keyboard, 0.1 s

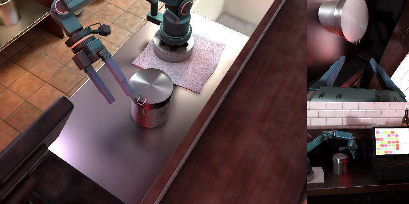R -66 577 402, 56 59 -58, 56 -79 -26, 80. Camera 766, 3 83 55, 100 -3 0

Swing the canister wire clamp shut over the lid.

esc
